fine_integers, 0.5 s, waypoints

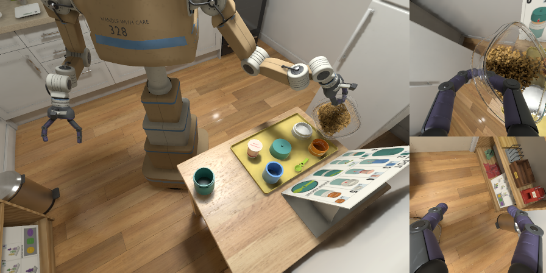R 379 -338 137, 61 -13 -78, 19 -93 31, 106, tips 0 -62 146, 0 61 147. L 155 844 222, -11 74 -67, 73 -40 -56, 0, tips 0 6 145, 0 -6 146. Base. Camera 797 317 805, -57 -6 -82, -8 100 -2
37941,-33831,13741,27302,4117,9047,10625,0,-6175,14610,0,6109,14655,15472,84382,22238,-21018,-9809,-2911,0,0,632,14475,0,-612,14567,0,0,0

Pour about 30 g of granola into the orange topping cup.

37938,-33824,13747,27300,4117,9050,10614,0,-6147,14553,0,6118,14701,15812,84294,22243,-20836,-9609,-2575,0,0,-2257,12483,0,3661,11167,11,-6,-3
